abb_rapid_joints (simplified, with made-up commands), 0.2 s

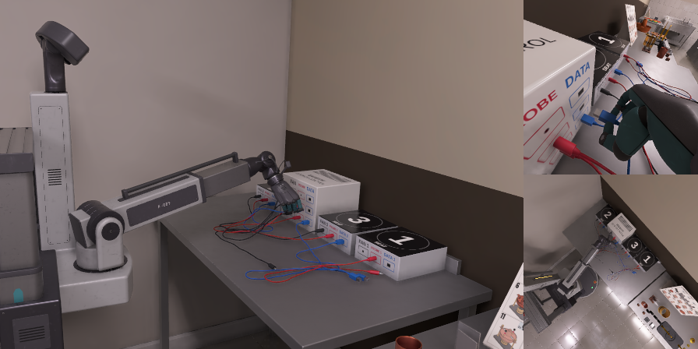R joints -15 101 181 -35 -85 105, 779 87 84, 38 13 -92, 12 -99 -10, 0, tips 19 35 104, 19 60 104, 7 33 70, -8 28 64, -17 31 56. Torso joints 452. Base. Camera -96 -1541 683, 40 89 -24, 92 -40 3
MoveAbsJ [-15.0,100.5,180.9,-34.6,-85.2,105.2], v10, fine, tool0;
g_MoveTo 0.0;
Set_thumb [18.7,34.6,104.1];
Set_index [18.6,60.3,104.0];
Set_middle [7.0,32.6,69.8];
Set_ring [-7.7,28.4,63.7];
Set_little [-17.1,30.8,56.1];
Set_torso [451.6];
Set_base [0.0,0.0,0.0];

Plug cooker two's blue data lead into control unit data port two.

MoveAbsJ [-15.0,99.9,181.3,-34.7,-84.6,105.5], v40, fine, tool0;
Set_thumb [18.8,41.7,99.4];
Set_index [19.7,52.4,99.8];
Set_middle [7.0,32.8,69.6];
Set_ring [-8.0,28.5,63.0];
Set_little [-16.0,31.0,56.4];
